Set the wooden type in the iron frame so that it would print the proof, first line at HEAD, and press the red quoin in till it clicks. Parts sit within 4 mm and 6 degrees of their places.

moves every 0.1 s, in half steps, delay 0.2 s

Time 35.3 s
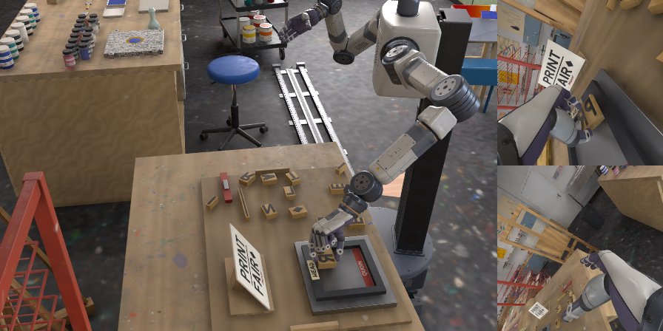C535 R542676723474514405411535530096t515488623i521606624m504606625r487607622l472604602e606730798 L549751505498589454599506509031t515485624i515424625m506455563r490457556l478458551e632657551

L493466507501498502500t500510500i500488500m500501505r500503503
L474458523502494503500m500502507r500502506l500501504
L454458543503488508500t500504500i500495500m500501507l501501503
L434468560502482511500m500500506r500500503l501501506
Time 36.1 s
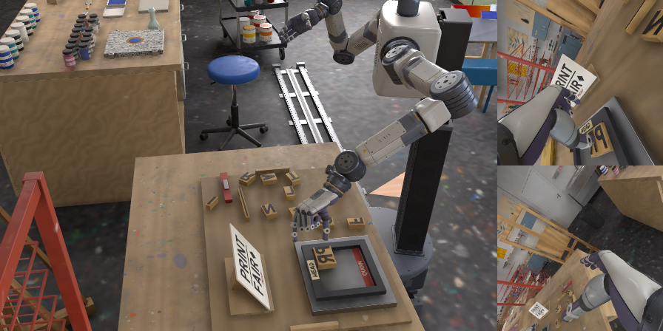C535 R542676723474514405411535530096t515488623i521606624m504606625r487607622l472604602e606730798 L536741515498589455597513520048t515496625i515410625m506457573r490460562l478461557e630655551

L416498574506476510500r500500502
L415500572508474509500
L417502571509474506500r500500501
L417502571509474504500
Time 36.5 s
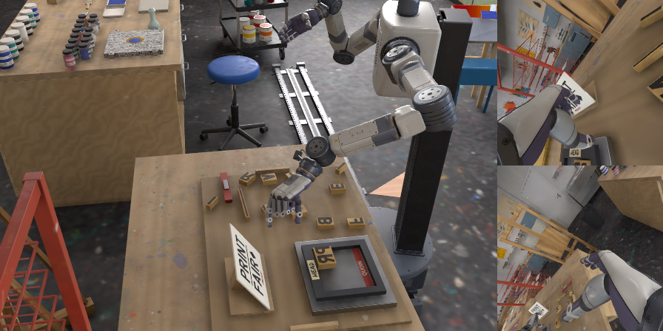C535 R542676723474514405411535530096t515488623i521606624m504606625r487607622l472604602e606730798 L519739530498591459591519537048t515496625i515410625m506457574r490460565l478461559e618664550

L416502574509474504500
L417504571509472504500
L417506571510472501500
L417510571511472498500e389538553
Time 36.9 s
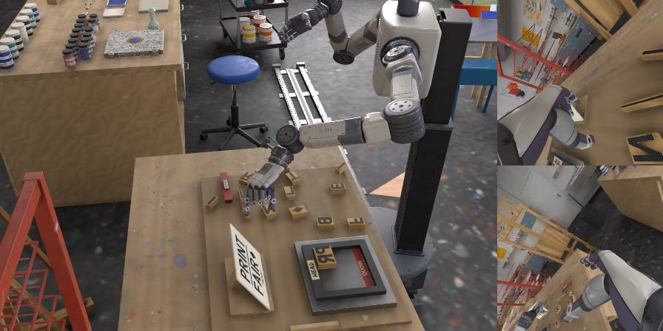C535 R542676723474514405411535530096t515488623i521606624m504606625r487607622l472604602e606730798 L502740544501594465582519554048t515496625i515410625m506457574r490460566l478461559e599674552

L416510569512472497500
L418512568512472497500
L419516567513472494500
L425522561512474493500
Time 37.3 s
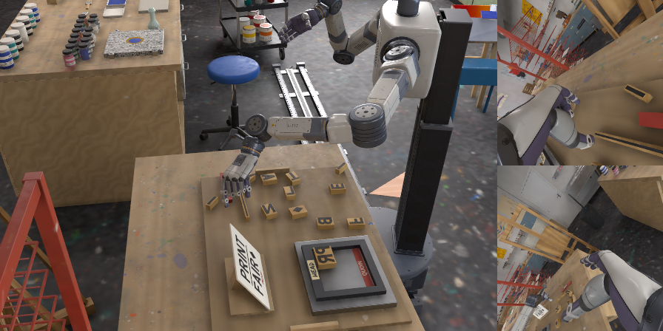C535 R542676723474514405411535530096t515488623i521606624m504606625r487607622l472604602e606729798 L486742558508596473570514570048t515496625i515410625m506457574r490460566l478461559e577682562

L433524556510478494500
L453528541506484494500
L471526525
L486516508500496500500
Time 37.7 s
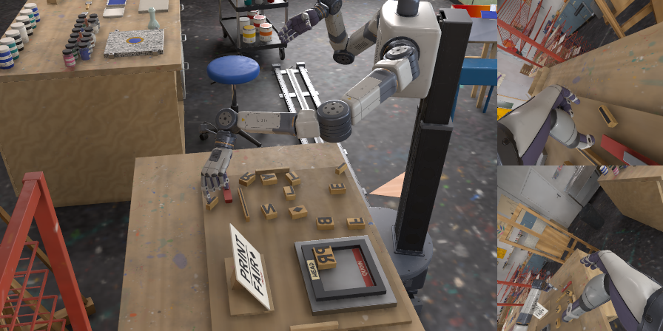C535 R542676723474514405411535530096t515488623i521606624m504606625r487607622l472604602e606730798 L471746571516597484556505583048t515496625i515410625m506457574r490460566l478461559e558688579

L497506502
hold
hold
hold
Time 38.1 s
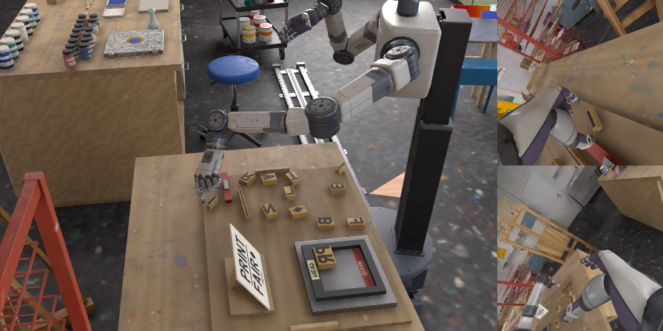C535 R542676723474514405411535530096t515488623i521606624m504606625r487607622l472604602e606730798 L467749575518597486552503585048t515496625i515410625m506457574r490460566l478461559e552690586

hold
Le502518503
Le504532507
L500502500e506540510
Le505538511
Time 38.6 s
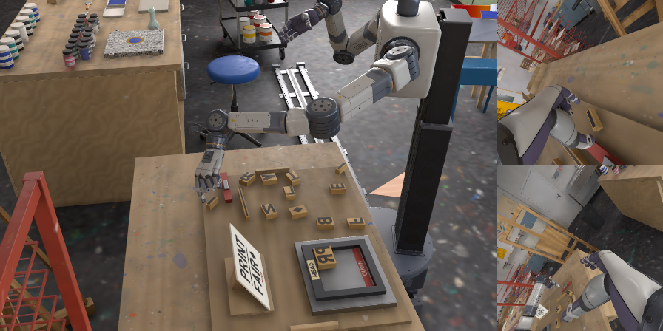C535 R542676723474514405411535530096t515488623i521606624m504606625r487607622l472604602e606730798 L467749575518597485553503585048t515496625i515410625m506457574r490460566l478461559e553691586

Le504538514
Le503538517
Le504538521
L500500500e502536522
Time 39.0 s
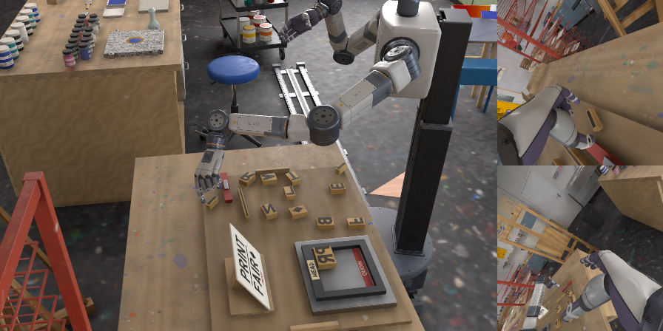C535 R542676723474514405411535530096t515488623i521606624m504606625r487607622l472604602e606730798 L467749575518597486552503585048t515496625i515410625m506457574r490460566l478461559e554699588

Le501536525
Le501536528
Le500534531
Le500532533
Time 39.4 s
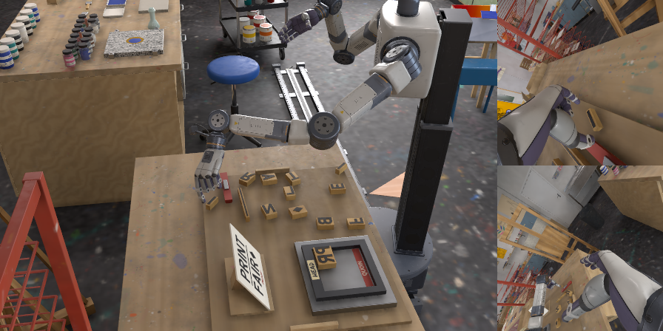C535 R542676723474514405411535530096t515488623i521606624m504606625r487607622l472604602e606730798 L467749575518597486553503585048t515496625i515410625m506457574r490460566l478461559e554706592

Le498530534
Le497528537
Le496522535
hold
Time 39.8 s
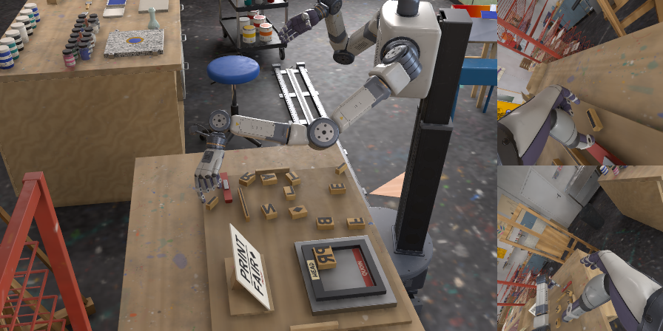C535 R542676723474514405411535530096t515488623i521606624m504606625r487607622l472604602e606730798 L467749575518597486553503585048t515496625i515410625m506457574r490460566l478461559e554712599

hold
L499500498500500500500
hold
L500500500
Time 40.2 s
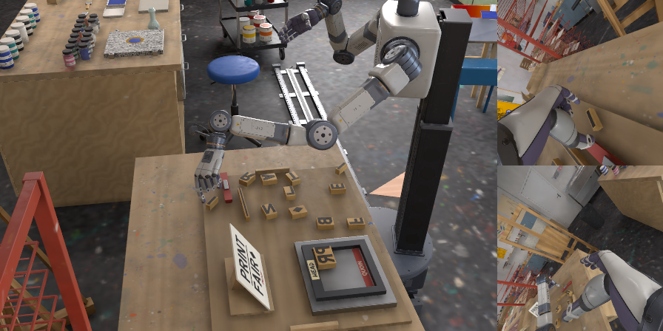C535 R542676723474514405411535530096t515488623i521606624m504606625r487607622l472604602e606730798 L467749575518597486553503585048t515496625i515410625m506457574r490460566l478461559e554715603

Lt500498500i500504500
L500508500t500496500i500505500
L500518500500498500500i500505500
L500528500500496500500t500496500i500505500
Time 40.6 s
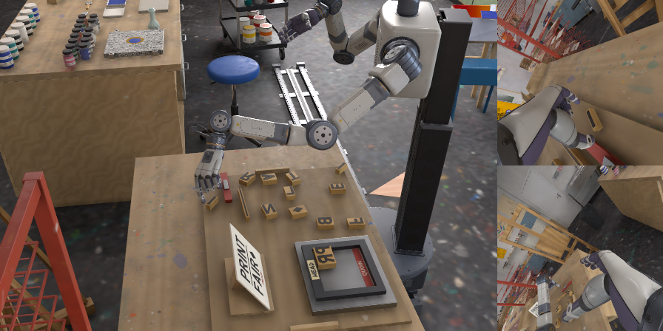C535 R542676723474514405411535530096t515488623i521606624m504606625r487607622l472604602e606730798 L467749575518597486553503585047t515496625i515411625m506457574r490460566l478461559e554715603

L500530500500496500500t500497500i500505500
L500526500t500497500i500505500
L501522502t500497500i500505500
L501514502t500497500i500505500
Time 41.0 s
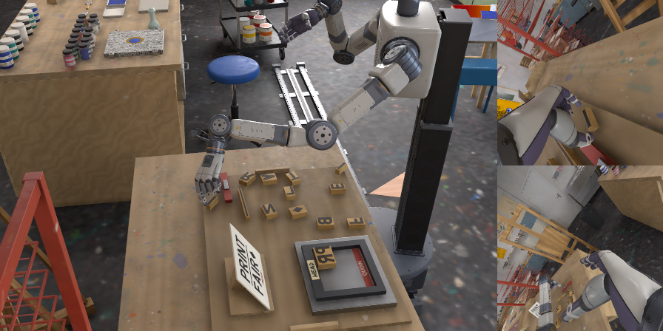C535 R542676723474514405411535530096t515488623i521606624m504606625r487607622l472604602e606730798 L467754575518597486551503586039t515491625i515418625m506457574r490460566l478461559e554716604

Lt500497500i500505500
Lt500496500i500505500
Lt500496500i500505500
Lt501497500i501503500
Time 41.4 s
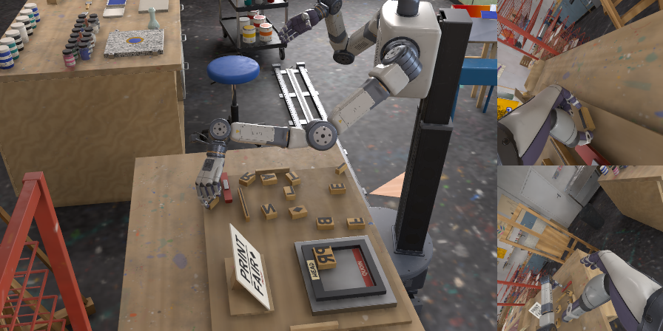C535 R542676723474514405411535530096t515488623i521606624m504606625r487607622l472604602e606730798 L467757575518597486551503586033t515488625i515424625m506457574r490460566l478461559e554717605

Lt501493499i501507499m500500498r500500498l501500499
Lt501489499i501511498m500500497r500500497l501500497
L500494500i501511498m500500497r500500497
L499476498t500487499i501513498m500500497r500500497l501500497
L502452496m500500497r500500497
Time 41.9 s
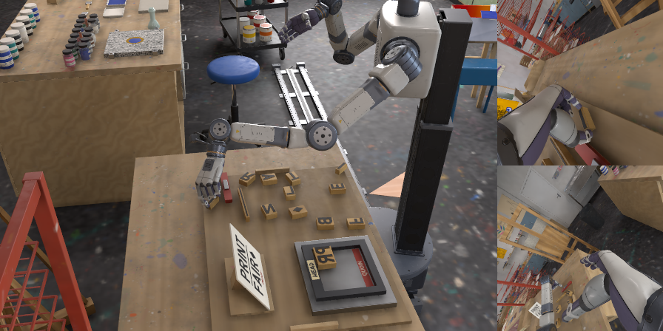C535 R542676723474514405411535530096t515488623i521606624m504606625r487607622l472604602e606730798 L467757575518597486551503586030t515486624i515426625m506456572r490460564l479461557e554717605

L506424491m500500497r500500497l500500498
L519408481500504500500
L536404463500510500500m500500497r500499497l500500498
L557418448500518500500
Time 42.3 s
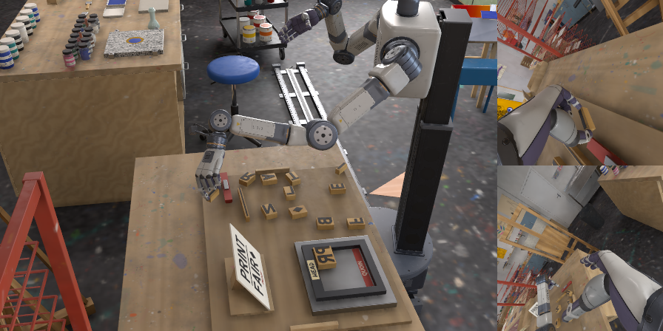C535 R542676723474514405411535530096t515488623i521606624m504606625r487607622l472604602e606730798 L468746574518597486551503586030t515486625i515426626m506456568r490460560l479461555e554715603

L571438432500522500500m500500497r500499498l500499498
L579458422500526500500
L582474420502526499500
L584482419502528499500m500499498r499499499l500499499
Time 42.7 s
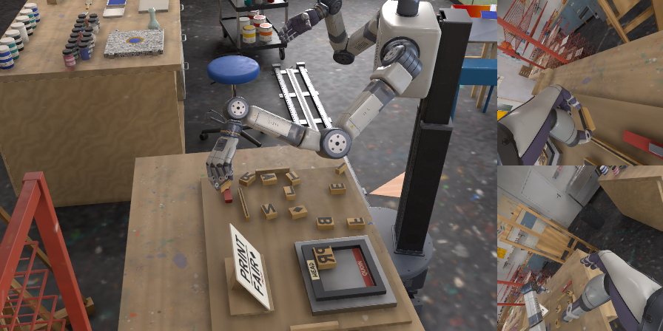C535 R542676723474514405411535530096t515488623i521606624m504606625r487607622l472604602e606730798 L479731563516597484561503579030t515486625i515426626m507456565r490459558l479460552e562716591

L583490422500528500500
L584494419499528498500
L584498419499528498500m500499500r500498499l500499499
L586500418500530500500
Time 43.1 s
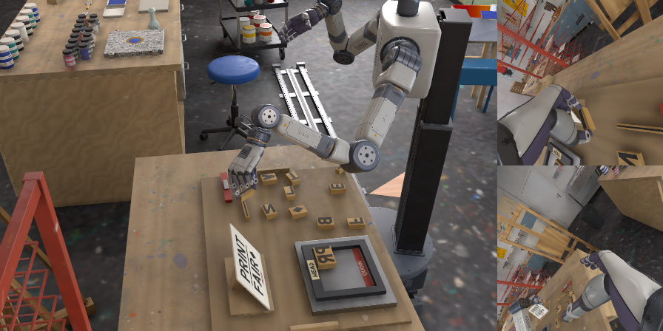C535 R542676723474514405411535530096t515488623i521606624m504606625r487607622l472604602e606730798 L496728547512597481576503565031t515486625i515426626m507455563r490458557l478459551e580718576

L584504419500530500500
L586508418500528500500
L584510419500528500500
L586516418500528500500
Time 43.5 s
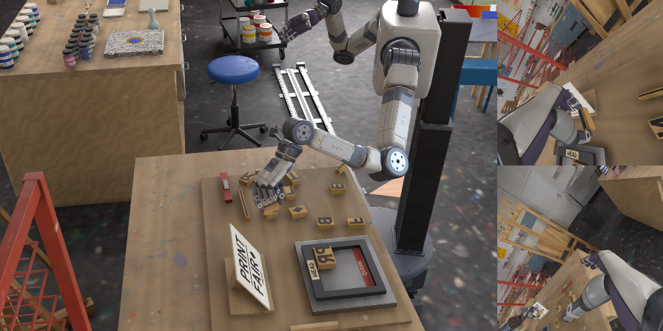C535 R542676723474514405411535530096t515488623i521606624m504606625r487607622l472604602e606730798 L513728531508597479587503548031t515486625i515426626m507455563r490457556l478458551e600720567

L584518419499530498500
L584524419499530498500
L583530422499528498500
L580538424500526500500
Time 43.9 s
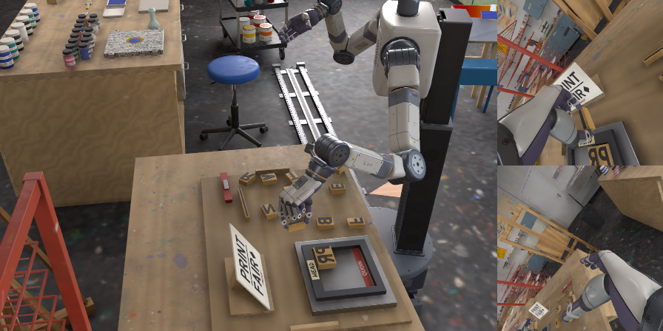C535 R542676723474514405411535530096t515488623i521606624m504606625r487607622l472604602e606730798 L530731515504597477595503530031t515486625i515426626m507455563r490457556l478458551e613722567

L571546432500524500500
L556550446500518500500
L537548465499512498500
L519536481
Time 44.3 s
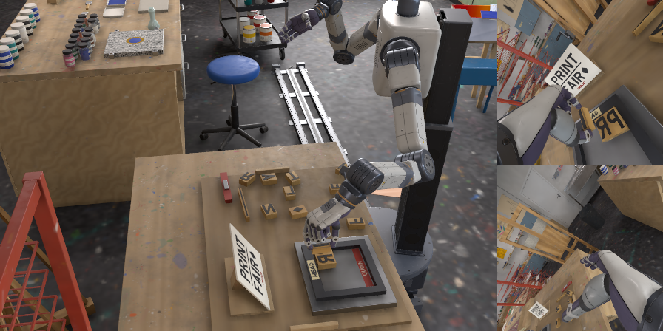C535 R542676723474514405411535530096t515488623i521606624m504606625r487607622l472604602e606730798 L545739501500597477599503513031t515486625i515426626m507455563r490457556l478458551e620723567

L507520493
hold
hold
hold
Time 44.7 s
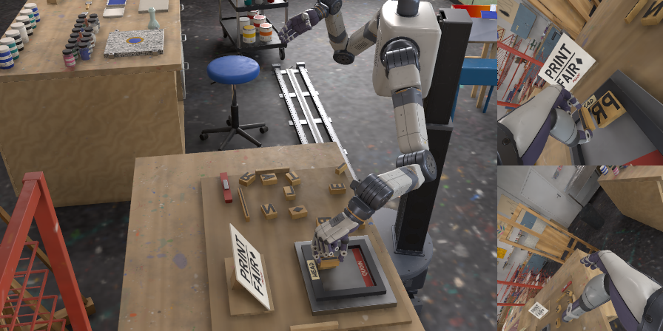C535 R542676723474514405411535530096t515488623i521606624m504606625r487607622l472604602e606730798 L549745497499597477600503509031t515486625i515426626m507455563r490457556l478458551e622723567

L500506500
L499510498
L499516498
L498518501
L499520503
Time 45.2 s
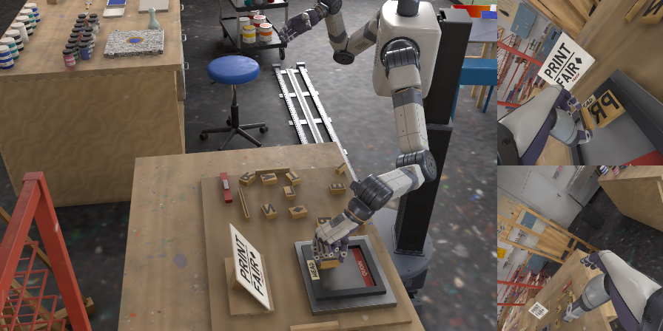C535 R542676723474514405411535530096t515488623i521606624m504606625r487607622l472604602e606730798 L549746497500597477600503509031t515486625i515426626m507455563r490457556l478458551e622724567

L499518503501502502500
L501514502500502504500
L502510503500500507500
L505506504498500508500
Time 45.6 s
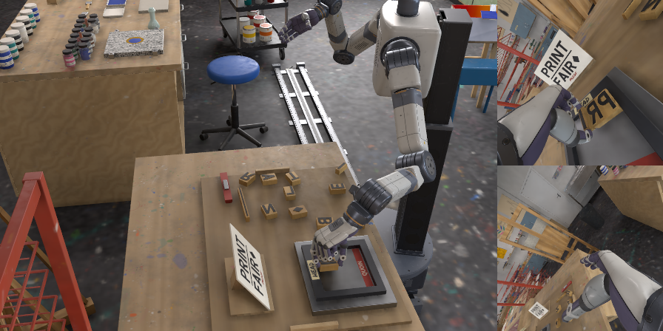C535 R542676723474514405411535530096t515488623i521606624m504606625r487607622l472604602e606730798 L549750497499597477600503509031t515486625i515426626m507455563r490457556l478458551e622725568

L502504503498500508500
L501502502
hold
hold
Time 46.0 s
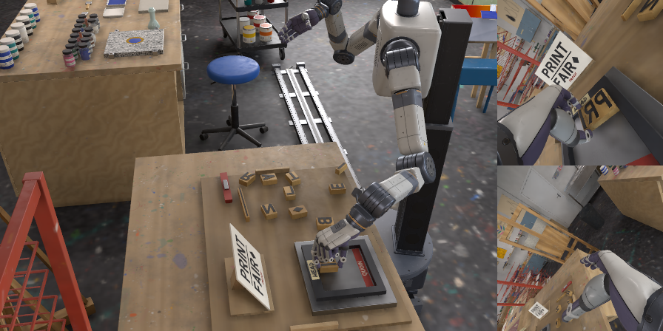C535 R542676723474514405411535530096t515488623i521606624m504606625r487607622l472604602e606730798 L549751498494597476599508508031t515486625i514426626m507455563r490457556l478458551e623728571

Lt500494499i501507499
Lt501500500i500500501
L501496502t500502500i500498500
L501492502t500504500i500496500
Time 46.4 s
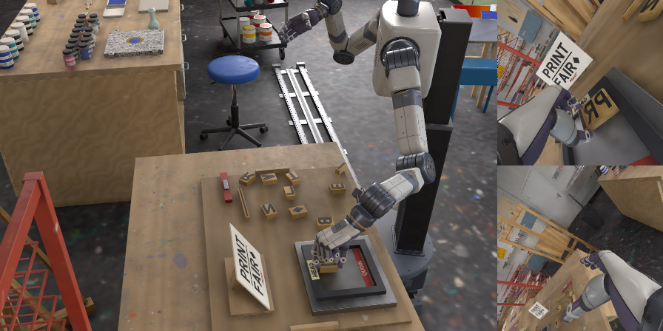C535 R542676723474514405411535530096t515488623i521606624m504606625r487607622l472604602e606730798 L549751498493597476599509509031t514486625i514426626m507455563r490457556l478458551e623728571

L499480503t500510500i500487499m500501503r500501502l500501501
L495468508500504500500t500511499i500485499m500501506r500504504l501503503
L485460528498516504500t501505500i501490500r500501505l500501504
L473462552496528505500i501497500m500500506r500501503l501501503
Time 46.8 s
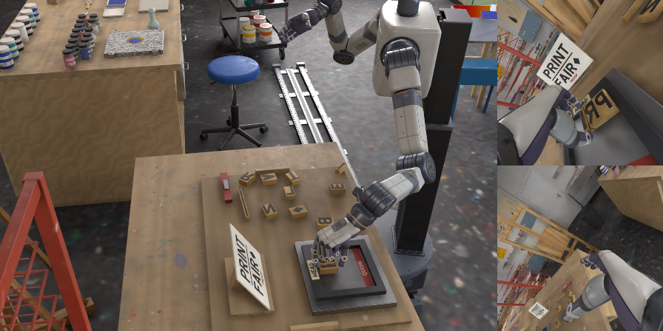C535 R542676723474514405411535530096t515488623i521606624m504606625r487607622l472604602e606730798 L549750498493597476599509508039t514492625i514420626m507455564r490457556l478458551e624728571

L462472575493542507500m500500505r500499504l501501506
L453482591492552505500t500499500m500501505
L449492600490558506500r500499503
L449498600489558505500r500500502
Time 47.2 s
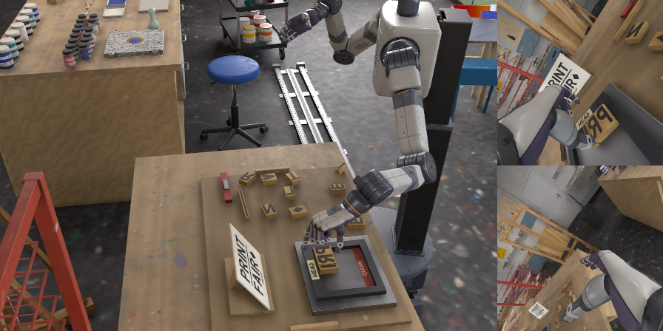C535 R542676723474514405411535530096t515488623i521606624m504606625r487607622l472604602e606730798 L544742507486596475599512491049t515497625i515410626m507456571r490459561l479461556e624728571

L449502600489560505500
L448504598489560502500r500501501
L448508598489562502500r500501501
L447510597489562502500
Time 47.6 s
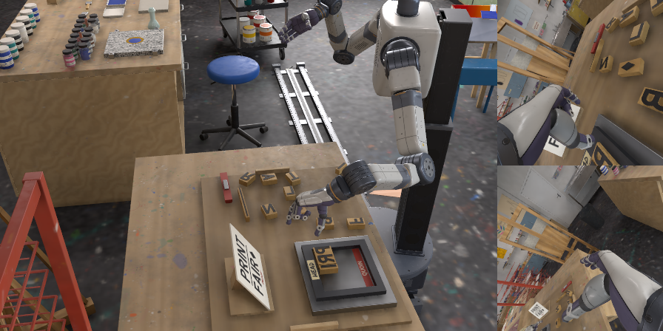C535 R542676723474514405411535530096t515488623i521606624m504606625r487607622l472604602e606730798 L533741527473593475587512452048t515496624i515411625m506457574r490459565l479461559e623729572

L447514597489560502500
L448514594491558501500
L454520585493552500500
L461524569493544500500
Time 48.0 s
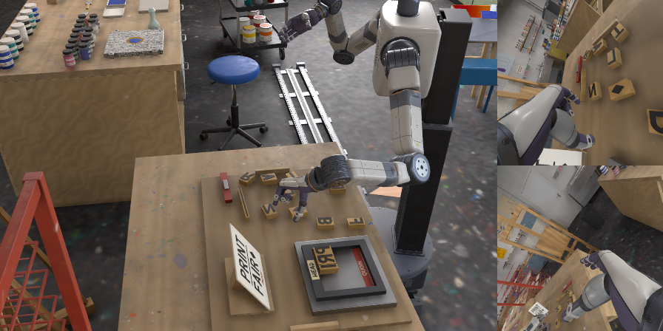C535 R542676723474514405411535530096t515488623i521606624m504606625r487607622l472604602e606730798 L522743547463591481560507420048t515496624i515411625m506457574r490460566l479461559e617728571

L472528550496530500500
L482524532498516501500
L492516514500506500500
L498506504500502500500
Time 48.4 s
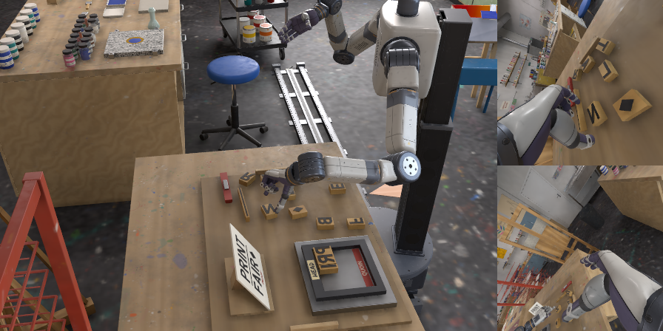C535 R542676723474514405411535530096t515488623i521606624m504606625r487607622l472604602e606730798 L514747561459590488532502405048t515496624i515411625m506457574r490460566l479461559e610726570

L500500500
hold
hold
L500510500t500495500i500505500
L501522497
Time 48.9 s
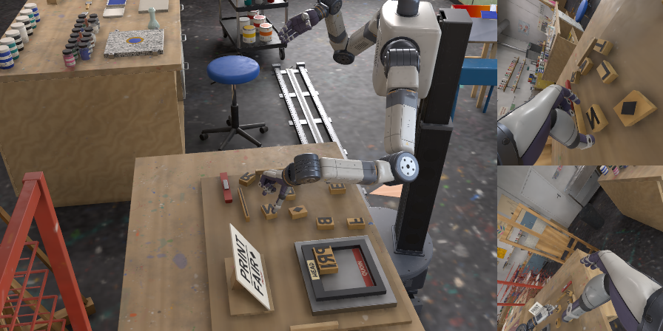C535 R542676723474514405411535530096t515488623i521606624m504606625r487607622l472604602e606730798 L513749563458590489530502405048t515496624i515411625m506457574r490460566l479461559e609727570

L501530497i500505500
L499528498t500496500i500505500
L500526500t500496500i500505500
L500522500t500496500i500505500
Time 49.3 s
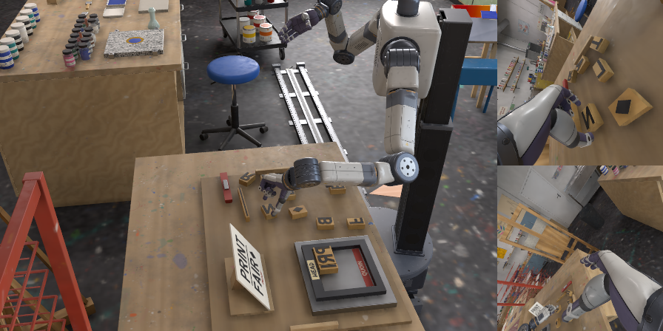C535 R542676723474514405411535530096t515488623i521606624m504606625r487607622l472604602e606730798 L513753563459590489530502405040t515492624i515416625m506457574r490460566l479461559e610727571

Lt500496500i500505500
Lt500497500i500505500
L500500500t500496500i500505500
Lt500501500i500501500
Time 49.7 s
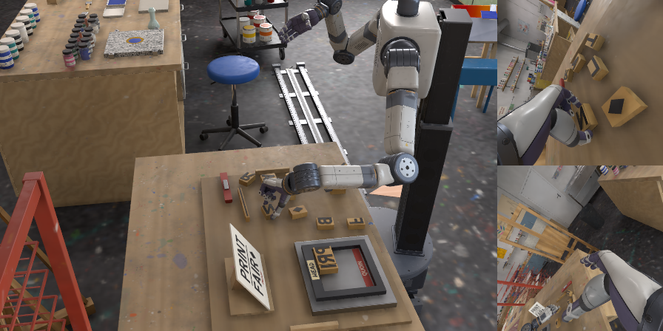C535 R542676723474514405411535530096t515488623i521606624m504606625r487607622l472604602e606730798 L513757563459590489530502405032t515487624i515422626m506457574r490460566l479461559e610729572

Lt500496499i500504499m500500499
Lt501491499i501508499m500500497r500500497l500499498
Lt501488499i501511498l501500497
L500498500m500500497r500500497l501500497
L500484500t500488499i501512498m500500497r500500497l501500498
L501464497500498500500m500500497r500500497l500500498
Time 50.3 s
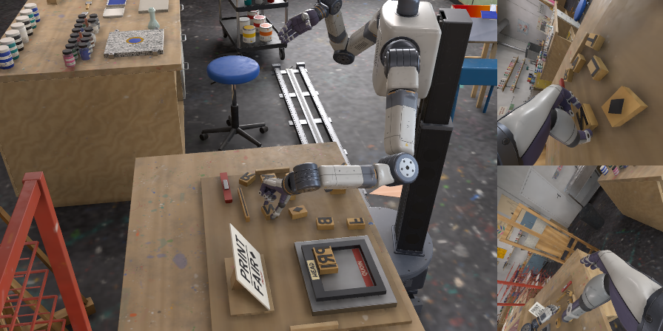C535 R542676723474514405411535530096t515488623i521606624m504606625r487607622l472604602e606730798 L513757563458590489530502405030t515485624i515425625m507457572r490460563l479461558e610729572

L508442483500492500500m500500497r500500497l500500498
L520428464500482500500m500500497r500500497l500500498
L534434434500466500500e524492490
L545448410500452500500m500500497r500499498l500499498
